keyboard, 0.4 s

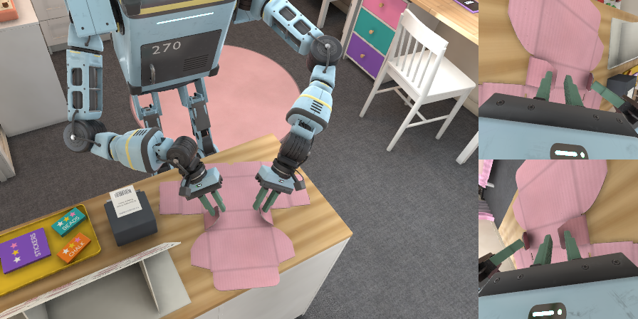R 4 975 622, 49 79 -35, -87 48 -12, 25. L 136 974 636, -39 80 -46, -87 -48 -10, 25. Base. Camera 1034, 5 77 64, 100 -7 0

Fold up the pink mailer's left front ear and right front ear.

R> a40 r43 w35 q1 j13 z9 L> d30 r44 w45 i2 l13 z9
